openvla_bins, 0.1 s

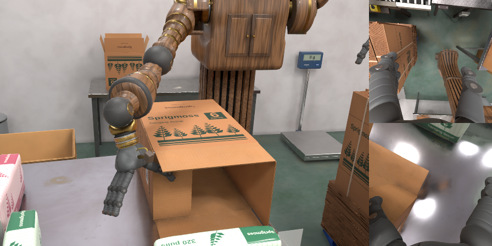R -104 195 970, 26 95 14, -70 29 -65, 126, tips 0 -102 125, 23 102 129, 0 102 129, -23 102 129. L 668 -218 1281, -3 93 37, -98 4 -17, 126, tips 0 76 145, 23 -74 147, 0 -74 147, -23 -74 147. Camera 669, 3 -93 -37

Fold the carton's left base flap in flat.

126 127 131 128 128 128 255 128 128 128 128 128 128 128 128 128 128 128 128 127 128 129 128 128 128 255 128 128 128 128 128 128 128 128 128 128 128 128
